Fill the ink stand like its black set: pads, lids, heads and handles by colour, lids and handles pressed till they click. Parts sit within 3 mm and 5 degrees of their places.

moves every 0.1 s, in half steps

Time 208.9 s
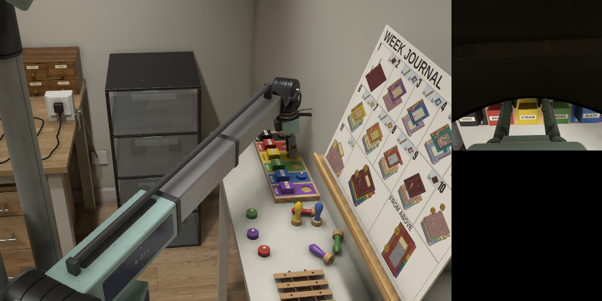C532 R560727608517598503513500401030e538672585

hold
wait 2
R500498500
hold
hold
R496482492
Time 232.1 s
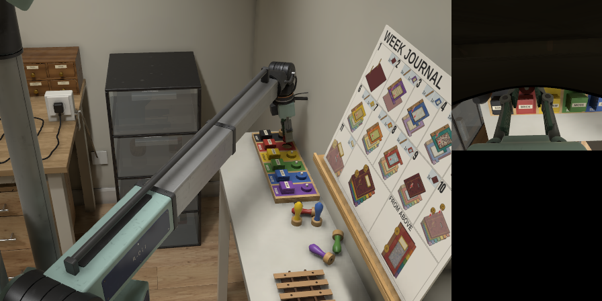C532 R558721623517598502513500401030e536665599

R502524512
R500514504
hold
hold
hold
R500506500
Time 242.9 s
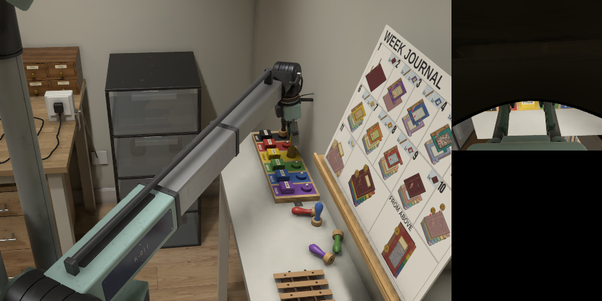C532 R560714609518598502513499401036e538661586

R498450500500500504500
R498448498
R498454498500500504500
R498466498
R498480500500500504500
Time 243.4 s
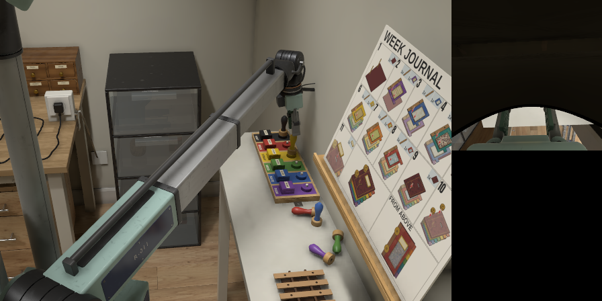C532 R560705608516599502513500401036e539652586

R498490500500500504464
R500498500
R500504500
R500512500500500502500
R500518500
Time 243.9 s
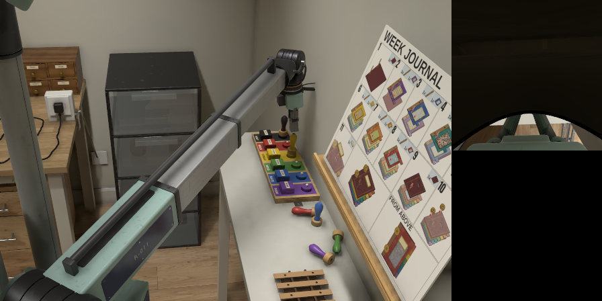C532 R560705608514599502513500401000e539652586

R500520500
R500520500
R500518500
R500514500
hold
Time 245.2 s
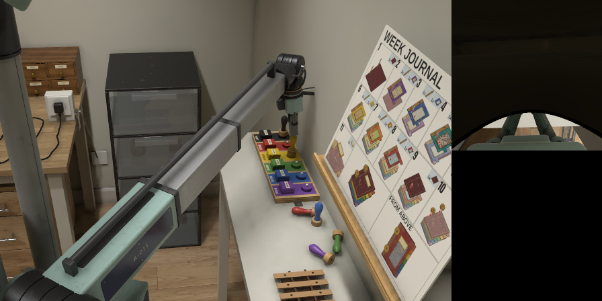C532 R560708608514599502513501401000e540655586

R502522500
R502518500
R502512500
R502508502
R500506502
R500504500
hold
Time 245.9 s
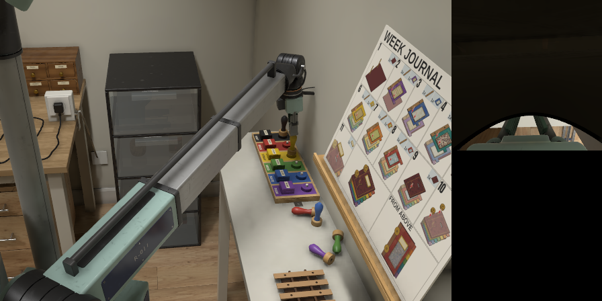C532 R560708608514599502513500401000e540655586

hold
R502488500
R502474498500500500529
R504470486
R506476466
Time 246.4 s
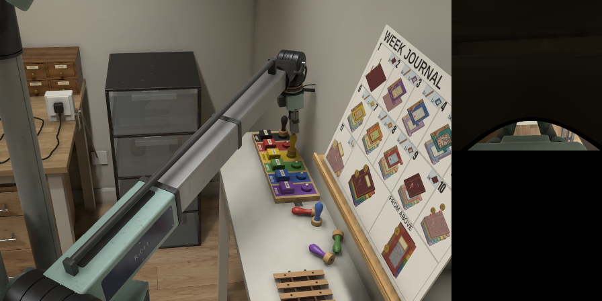C532 R560705607514599502513500401014e540652585

R509490436
R513500408
R517504384500500498500
R519508370
R518510362
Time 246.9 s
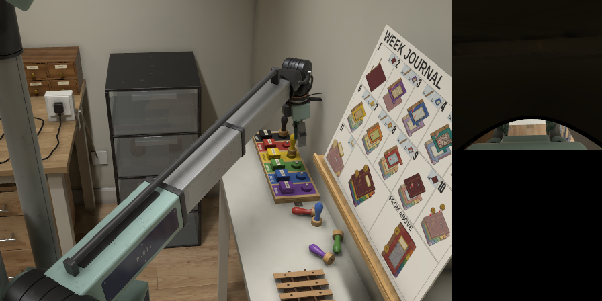C532 R562705591514599502513500401035e541652569

R520512358500500498500
R518512356
R518512356500500496500
R516510356
R516510356
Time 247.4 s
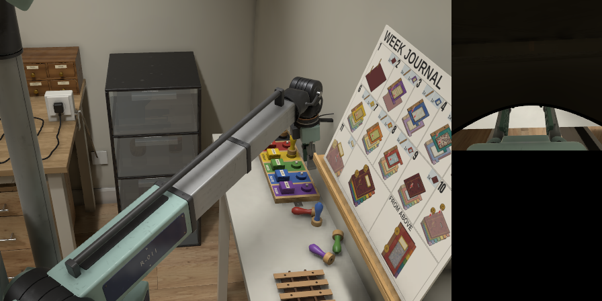C532 R566707560516599503514500401035e542654542

R514512356500500498500
R514512358
R510512366
R509512382
R507514410
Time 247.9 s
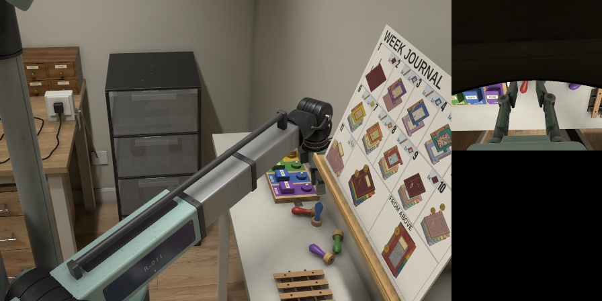C532 R569709534517599503514501401035e542657517

R505514438
R504516464
R502514482
hold
R500506498
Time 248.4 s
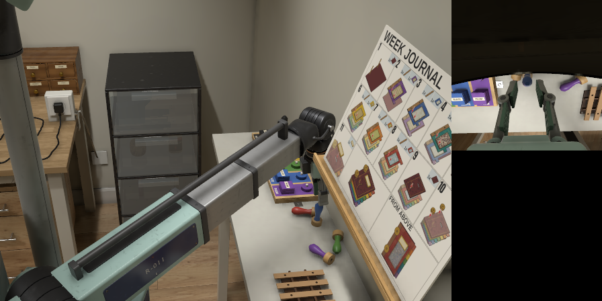C532 R570712528517599503514500401035e542659509

hold
hold
hold
R500516500
R500530498
R502546498
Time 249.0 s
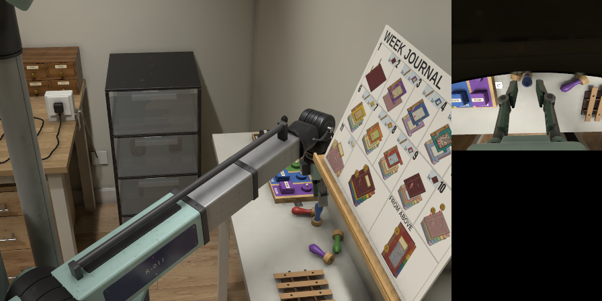C532 R569714528517599503514500401035e542661509

R502552498
R502546500
R500536500
R500522500
R500512500500500500478
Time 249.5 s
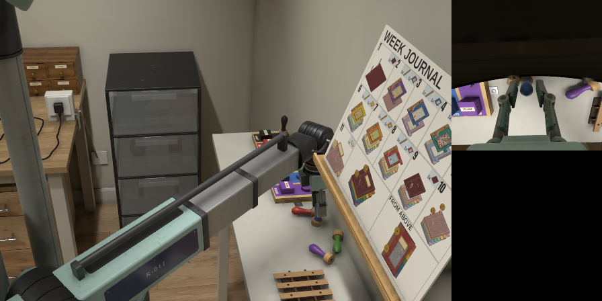C532 R570722528517599502514500401035e542668509

hold
hold
R500502500
hold
hold
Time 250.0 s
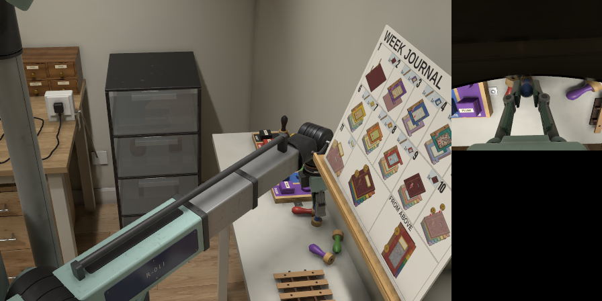C532 R570723528517599502514500401021e543668509

hold
hold
R496482498
R490462498
R482442510
R478436530
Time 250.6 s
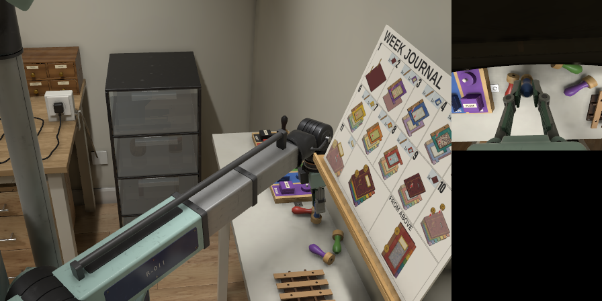C532 R569718528517599503514500401021e541665509

R479444566
R483454600
R487466628
R492478642
R494484648
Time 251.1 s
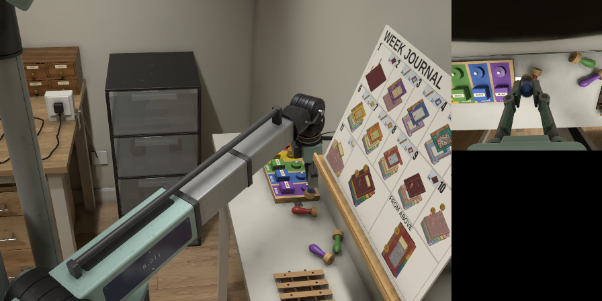C532 R565710546517599502513500401021e540657526

R496490650
R498496642
R499500628
R499504600
R501508572
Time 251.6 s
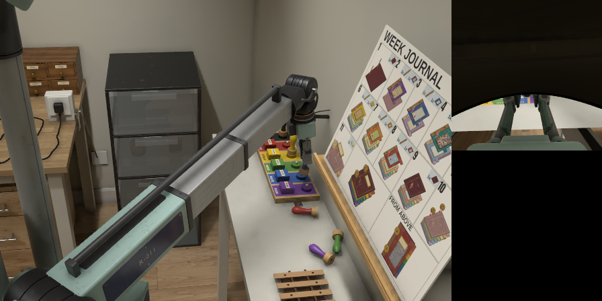C532 R565709572517599502513500401021e541656551

R500512540
R500514520
hold
hold
hold
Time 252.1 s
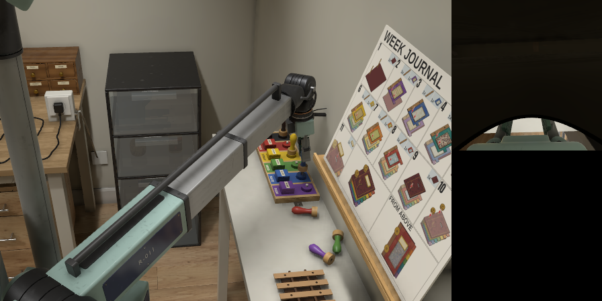C532 R565711578517599502513500401021e541657556

hold
R500506500
R500514500
R500520502
R500522502
R500520500
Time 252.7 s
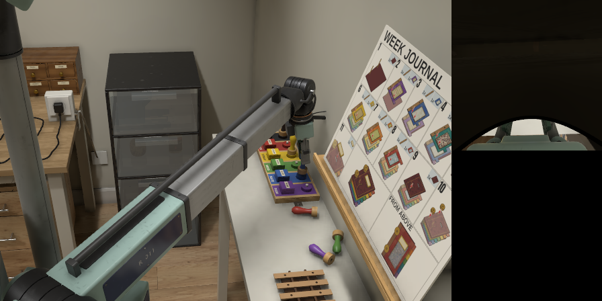C532 R565713578517599502514500401021e541660556

R500518500
R500514500
hold
hold
R500504500500500500515
hold
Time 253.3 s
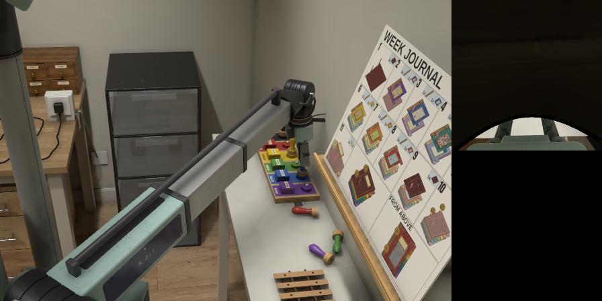C532 R565715578517599502514500401021e541662556

hold
hold
R500496500
R500484500
R498468500500500502500
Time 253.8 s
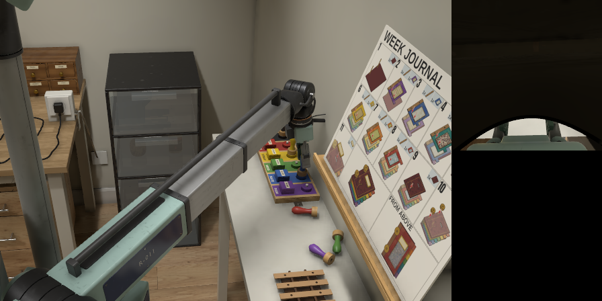C532 R565715578517599502514500401036e541661556

R498452498
R498446498
R498450498500500502500
R498460500
R498474500498500502500
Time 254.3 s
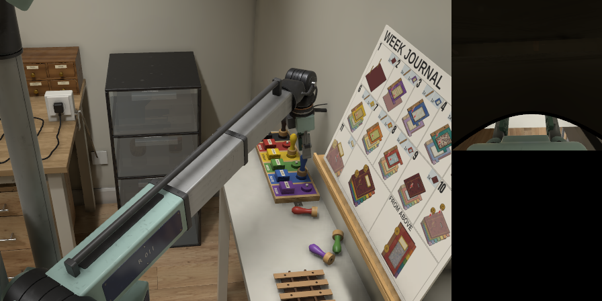C532 R564706578516599503514500401036e541653556

R498482500498500502464
R498492500
R500500500500500502500
R500510500
R500516500500500502500
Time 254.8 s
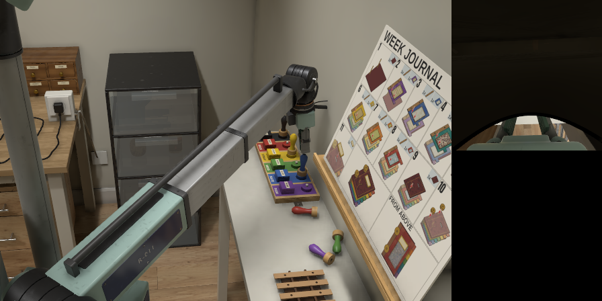C532 R564704578514599502514500401008e542652556

R500520500
R500520500
R500518500
R500516500
hold
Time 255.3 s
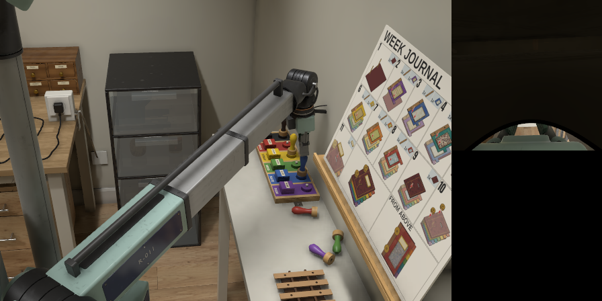C532 R564708578514599502514500401000e542655556

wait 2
R500510500
R500514500
R500518500
R502522500
R502524500
hold
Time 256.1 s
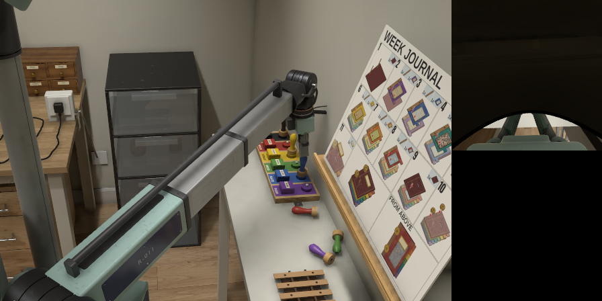C532 R564708577514599502514500401000e542655556

R502524500
R502522502
R502516502
R502510502
R500508500
R500506500
R500504500
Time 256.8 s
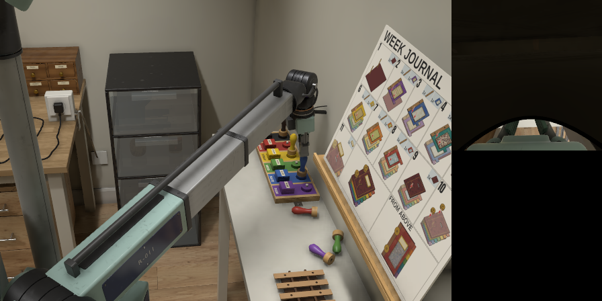C532 R564708577514599502514500401000e542655556

hold
hold
R500488500
R500474498500498500528
R500470484496492498500
R502474464492484496500
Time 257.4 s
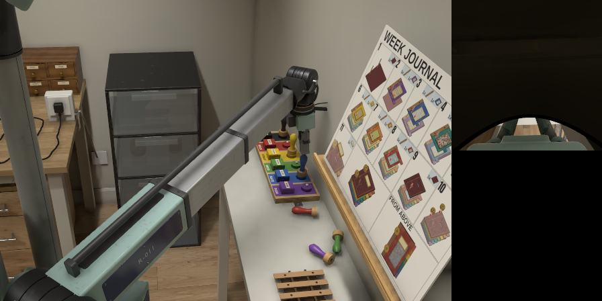C532 R564705576514599501516499401011e542653556

R501486436484468494500
R501494412476454492500
R501500398470442492500
R501504392464434492500
R501508396460430492500
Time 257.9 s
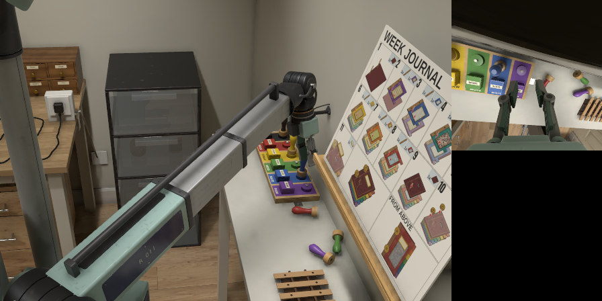C532 R564704561520598492542484411034e539652546

R501508400456428495500
R501508406454428497500
R501508410454430501500
R499510412452430503500
R499512414450432507500
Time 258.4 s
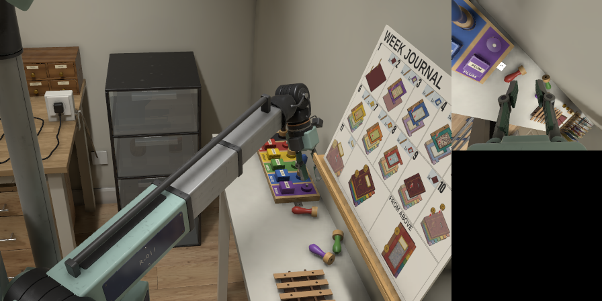C532 R565706541530592474579460453034e533656537

R497512414448432509500
R497514416448434511500
R497516414448434513500
R495516414446436515500
R495518412444438517500
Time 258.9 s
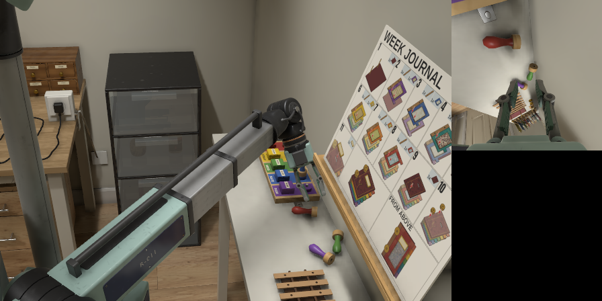C532 R564708526538584460591459502034e528663529

R495522410442440519500
R495528406442442521500
R495532404442444523500
R493542408444450523500
R493552416448456523500
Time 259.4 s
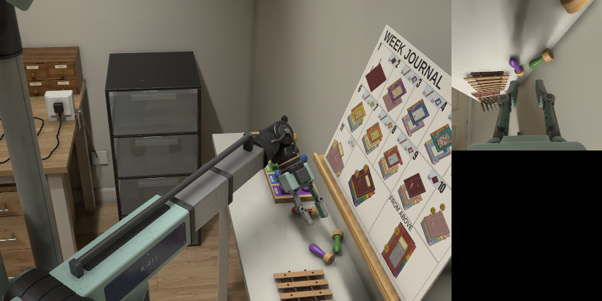C532 R563715506546570446584484552034e522674519

R493554438460468518500
R496550462472478512500
R498540482484488508500
R500528494
R500516498
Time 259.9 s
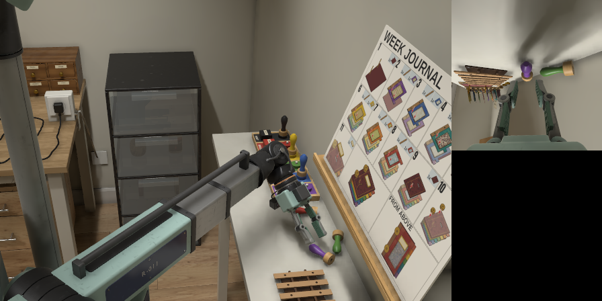C532 R562723500548564441577500563034e520685514

hold
hold
hold
R500512500
R502524498
R502536498
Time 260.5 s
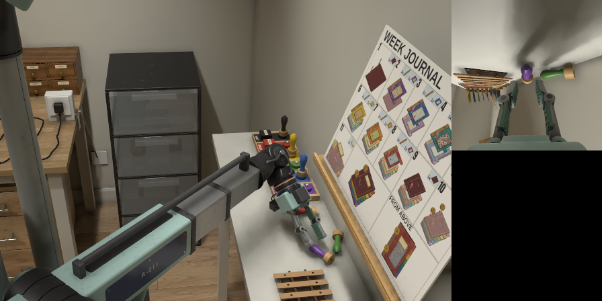C532 R562725500548564441577500563034e520687514

R502538498
R500534500
R500528500
hold
R500508500500500500479
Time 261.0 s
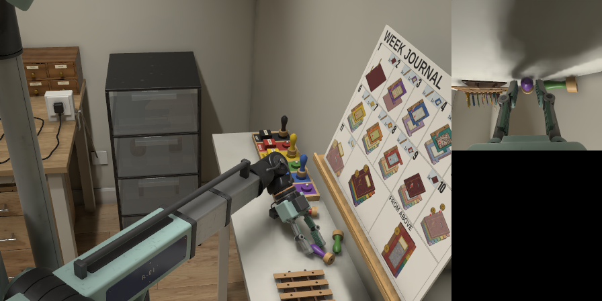C532 R563731500548564441577500563034e520692514

R500504500
hold
R500502500
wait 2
R500502500
hold
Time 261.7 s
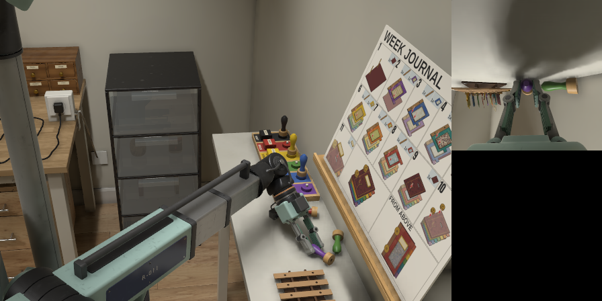C532 R563732500549564441577500563021e520693514

hold
R500484502508504494500
R500466506518510488500
R500446518530518478500
R500436532542526470500
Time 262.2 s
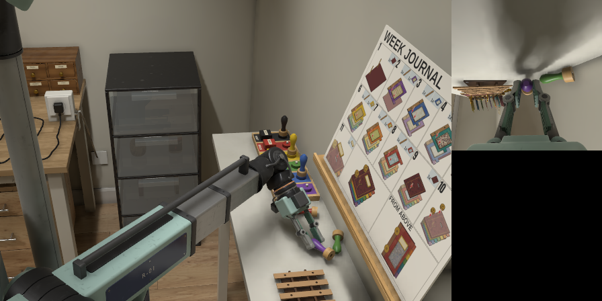C532 R563726501550566444581489558021e519689513

R501438548550532465500
R503444560556536461500
R503456566558538463500
R503464568560540463500
R501472566562540465500
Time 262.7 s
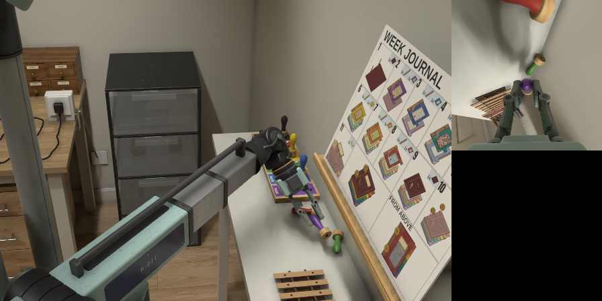C532 R563718511554572456584455530021e517677516

R501474564564542467500
R501478564564542469500
R501480564564542471500
R501482564564544473500
R501482564566544475500
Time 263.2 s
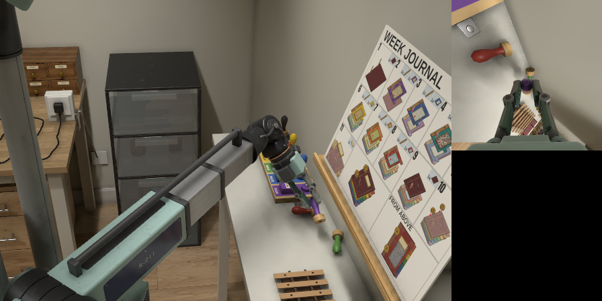C532 R563713525560575472573435478021e515672520

R503484564566544477500
R503486566566544479500
R503486568568544481500
R503486568568544483500
R501486570570542485500
